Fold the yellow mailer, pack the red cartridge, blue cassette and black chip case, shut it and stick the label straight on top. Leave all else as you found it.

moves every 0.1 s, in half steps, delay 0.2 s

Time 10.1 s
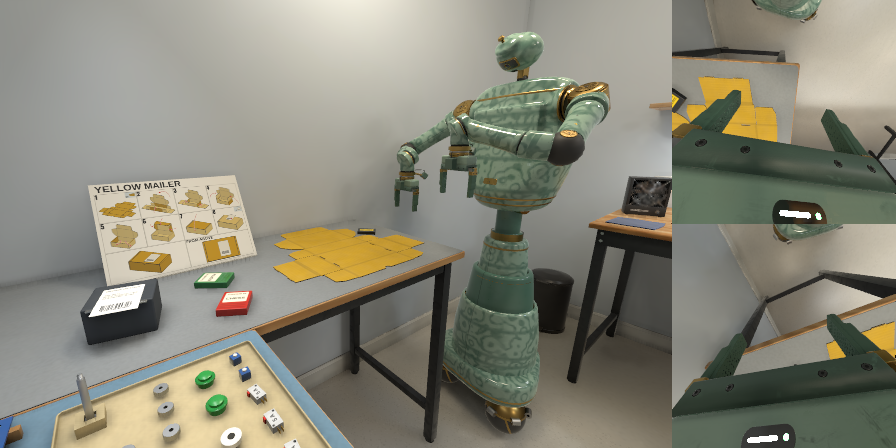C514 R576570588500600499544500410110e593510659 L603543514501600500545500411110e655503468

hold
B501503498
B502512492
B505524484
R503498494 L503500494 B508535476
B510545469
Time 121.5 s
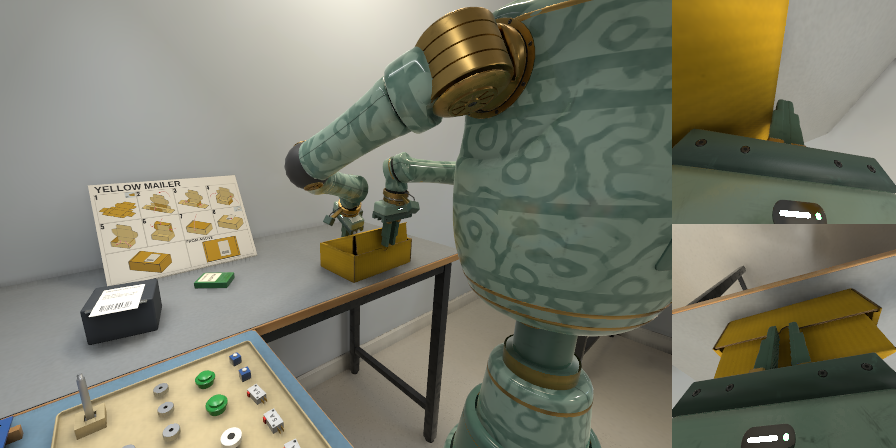C514 R537569463491599513418500442015e614518473 L505576499491584554450449570000e486509405

R557470516 L498496502526498519500
R560470522 L498494502526500519500
R560470522 L498494502527500517500
R551474517 L498496502527500517500
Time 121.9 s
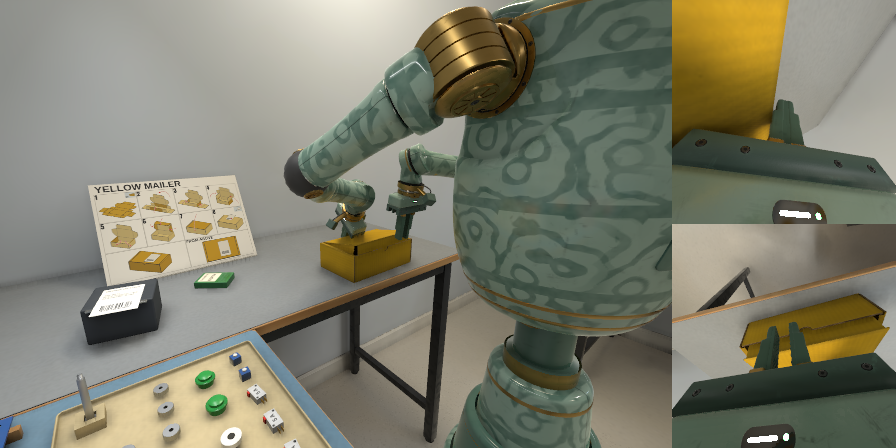C514 R549563464490599513418500442015e624515480 L505575499480572567458432561000e486514401

R537482514 L498496500525498516500
R519490508 L498498500515498511500
L500504498508500505500
hold
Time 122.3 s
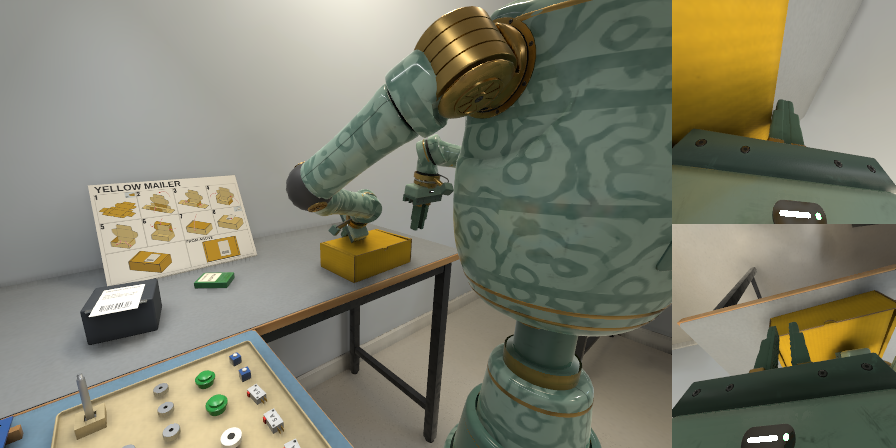C514 R558558468490599513418500442015e632512484 L504573500473558577467419549000e487519398

hold
R487496513502488502500 L500484498e492494497
R473494530503476506500 L498462496e484484494
R458490542505466511500 L489442491506498503500
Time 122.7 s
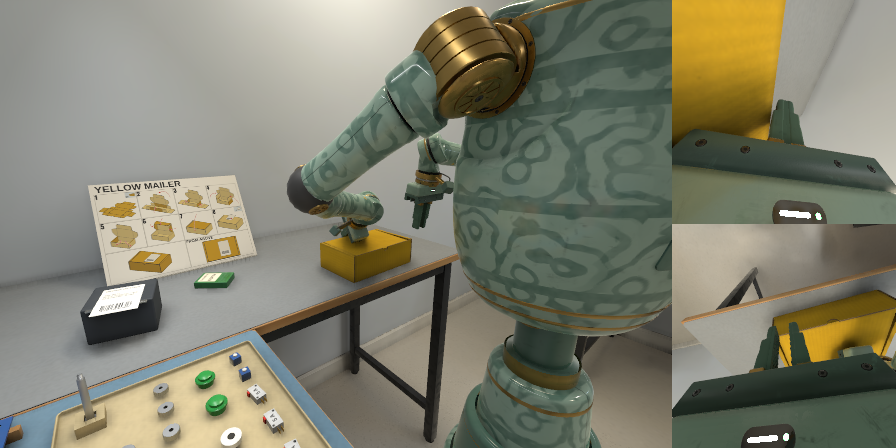C514 R558558468491599513419500441015e632512484 L504573500472557577468419549000e487519398

R449488551507458513505 L480438478506498505500
R444486555509454515500 L460454452507496511500
R444484557509452515507 L439474428510494517500
R444484555509452515500 L430484415512494517500
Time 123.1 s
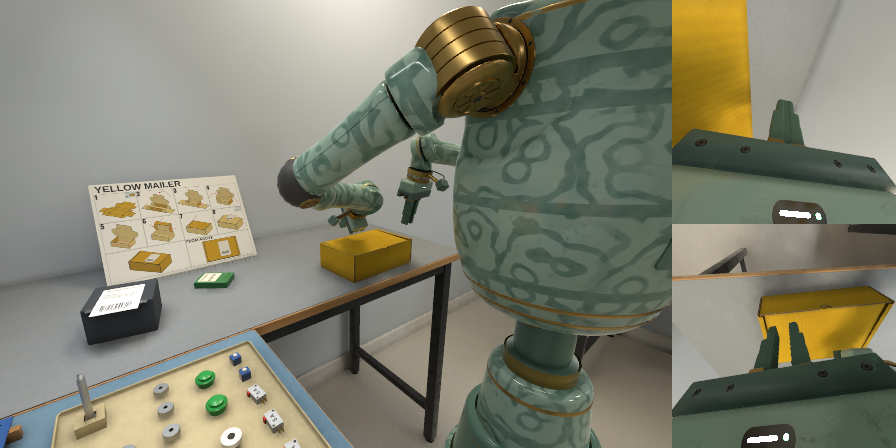C514 R548556478479597513438497421020e630514482 L501562496470554579470416546000e480515391

R444486555509454515500 L428486413512494519500e460484414
R444486555506454517500 L428486413510494519500
R446484555506454517500 L428488415510494519500
R455486546507462513500 L428488415510494519500
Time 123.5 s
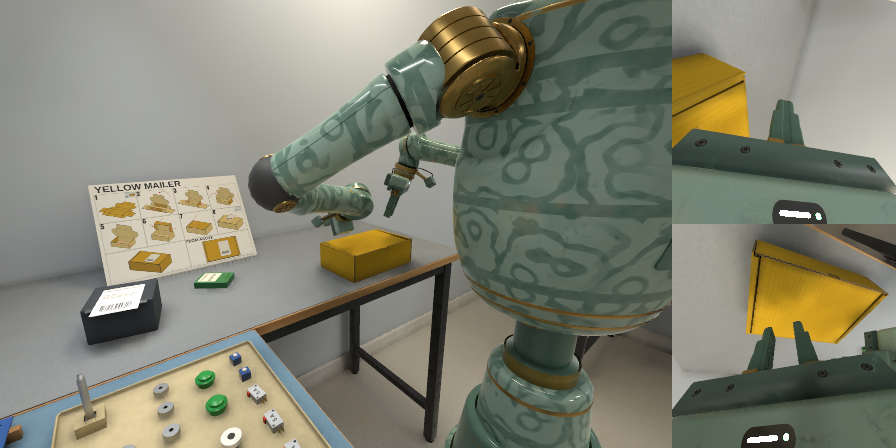C514 R536553490466594508470497405026e626513482 L486558477460543581480410538000e472512372

R467490533507472509500 L430486413510492519500
R480494516503484506500 L430486411512492519500
L430486413512494519500e489462429
L430486413510494519500e492458437
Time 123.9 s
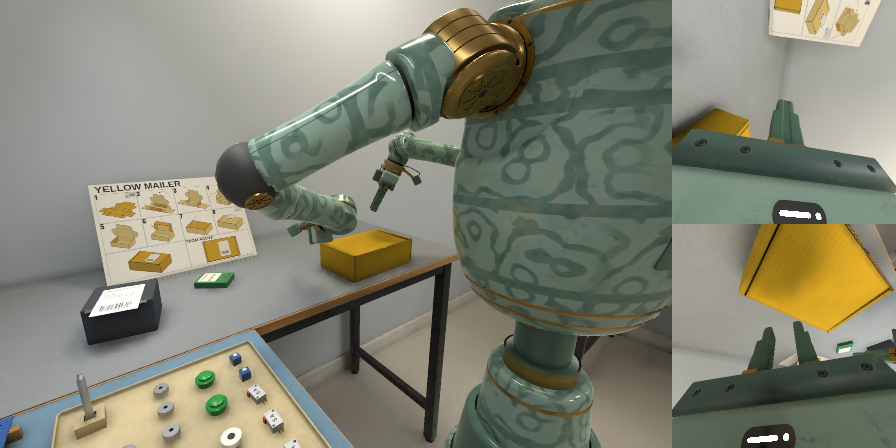C514 R527550499457590502496500400026e621511481 L471555458451530582492405530000e468507354

L430484415510492519500e498462441
L432486415510492517500e501464446
L432484415511490513519e502466454
L428480413513484507500e502464458
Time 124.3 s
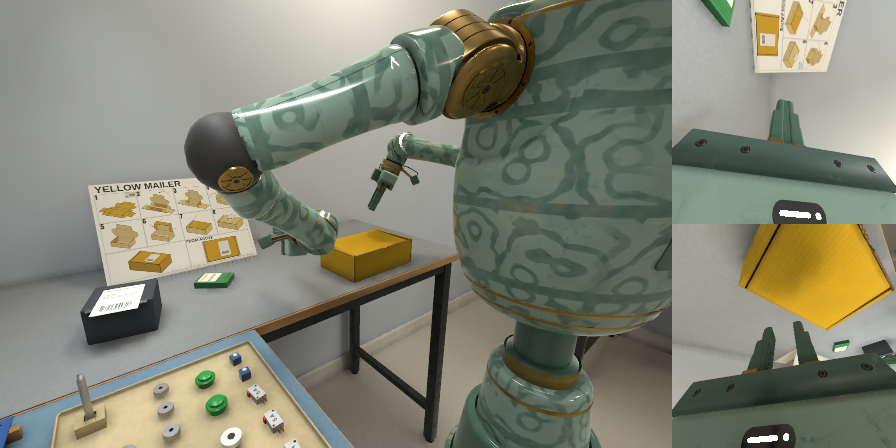C514 R527550500456590501497500400026e621511481 L456552439444516581504403523000e467497340

L426478411516480504517e503466464
L426480411514480499500
L426482412511480495500
L428486413507484493500
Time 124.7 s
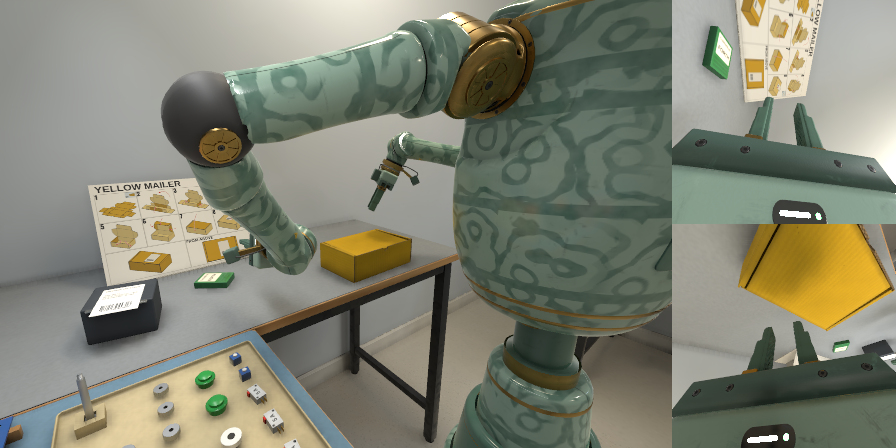C514 R527550500456590501497500400026e621511481 L440547420434506575507401513030e468489331

L428488415503486492500
L430490415501486490500
L430492415501488490500
L430492413503488490500
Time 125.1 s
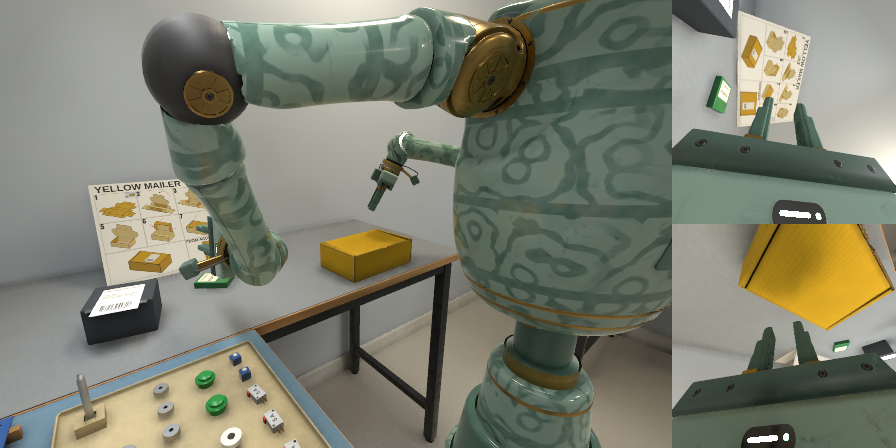C514 R527550500456590501497500400026e621511481 L424544401426506567500400509030e469479325

L430490417503488492500
L442492430501490494500
L459494448501492494500
L479496472
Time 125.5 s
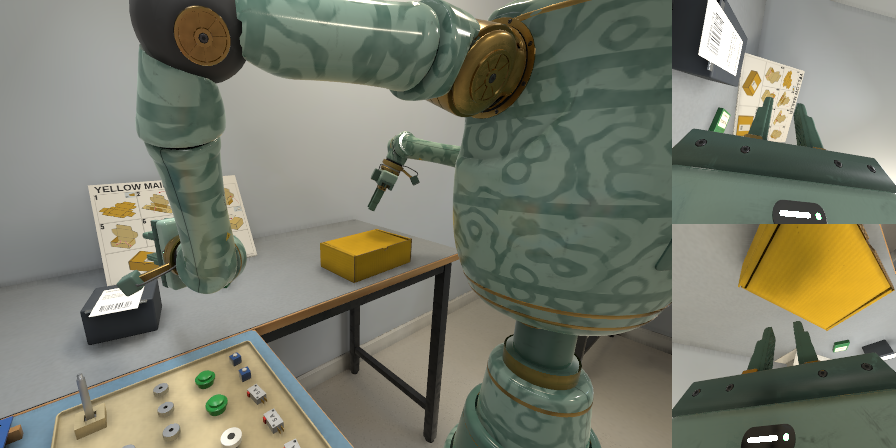C514 R527550499456590501497500400026e621511481 L409542383422510561493401507030e471472322

hold
hold
hold
hold
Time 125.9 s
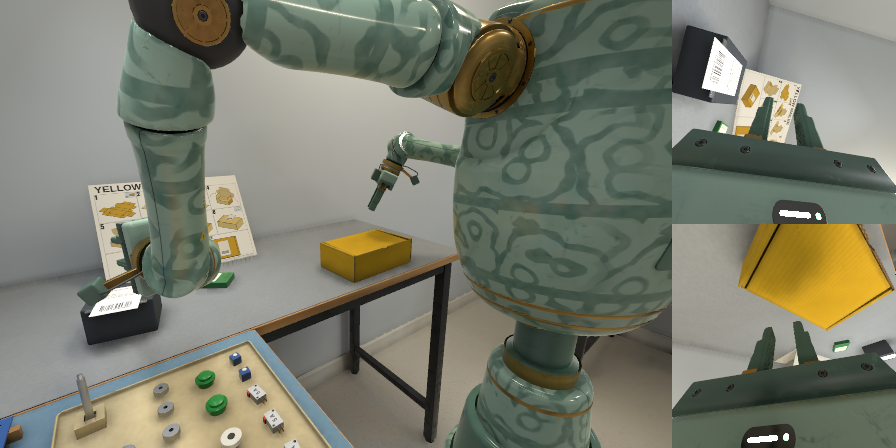C514 R527550500456590501497500400026e621511481 L405542378420512559490401507030e471471322

L500518498
L500538496
L502558496
L503570494500498500500
L503576494
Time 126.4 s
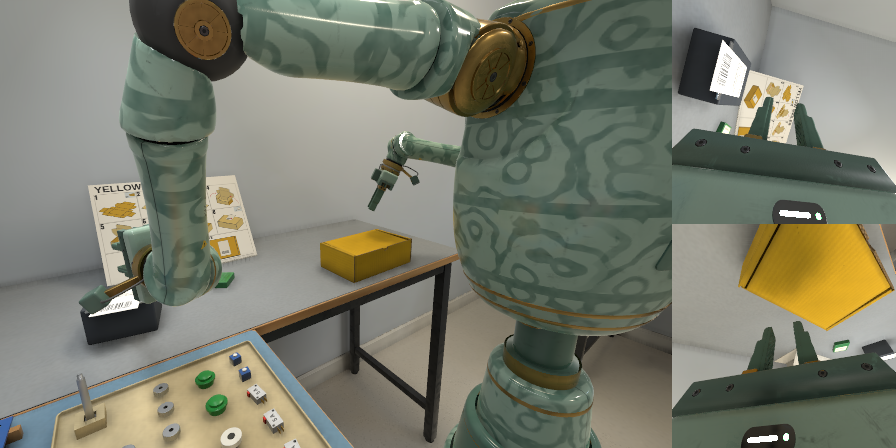C514 R527550500456590501497500400026e621511481 L405547377420512559491401507030e470477324

L501574494
L496566500498498500500
L489554507
L479536514
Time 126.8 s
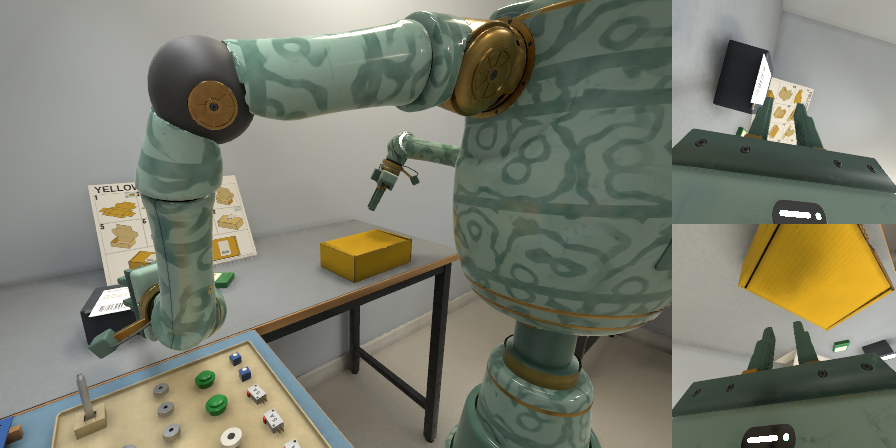C514 R527550500456590501497500400026e621511481 L405564376420512559491401507030e470492329

L472518519e498526526
L472506519
L476502518
L487502511
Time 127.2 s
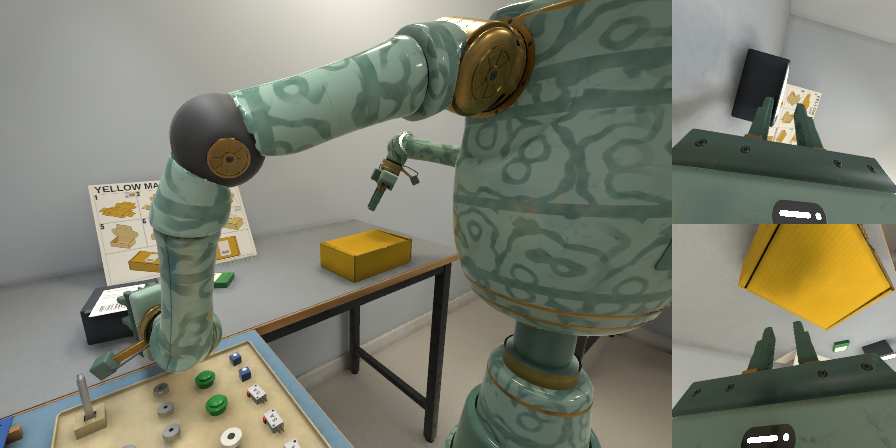C514 R527550500456590501497500400026e621511481 L400570379420512558491401507030e470498333

hold
hold
L500498498500500500470
hold
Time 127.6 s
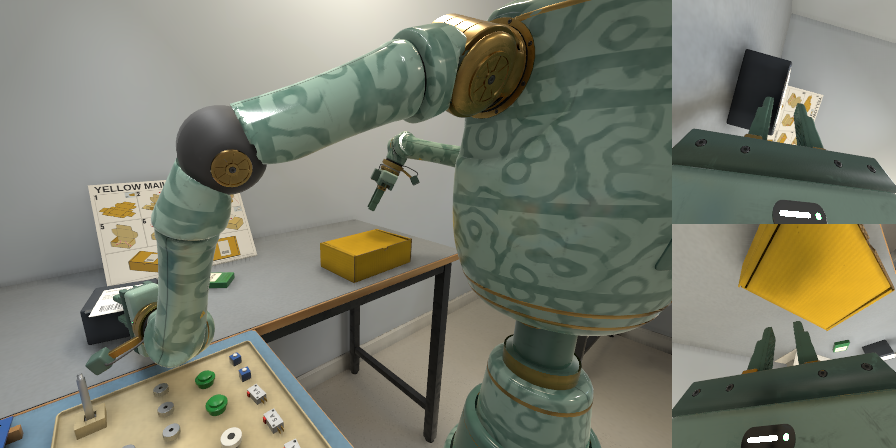C514 R527550500456590501497500400026e621511481 L397571381419512558490401507030e470500335

hold
hold
L502496500
L504486498
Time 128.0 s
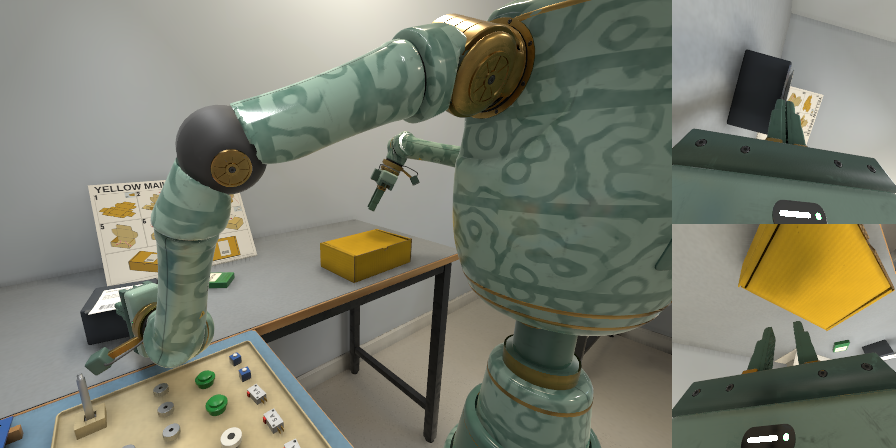C514 R527550500456590501497500400026e621511481 L397571381419512558491401508000e470500335

L507472495
L511458491
L511448491
L511440491
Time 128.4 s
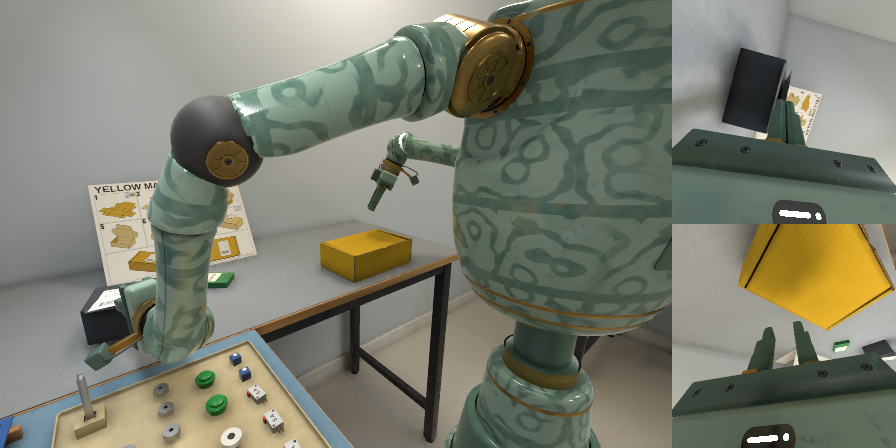C514 R527550500456590501497500400026e621511481 L398567381419512558491401508000e469494332

L511438491
L511446493
L509460495
L504478498
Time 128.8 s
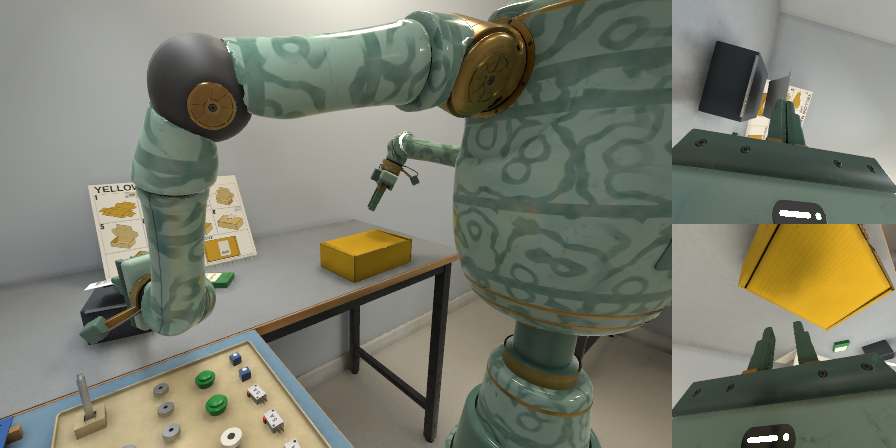C514 R527550500456590501497500400026e621511481 L400554379419512558490401508000e469482326

L500492500
hold
hold
L523496514503500506500
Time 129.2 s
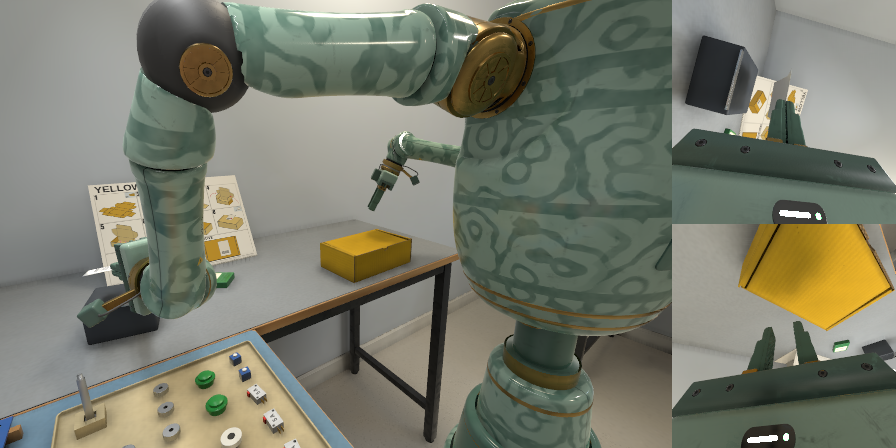C514 R527550500456590501497500400026e621511481 L401550378419512558490401507000e470479325

L547492531505498515500
L568488547508496521500
L585486558509496527500
L592486563509496529500
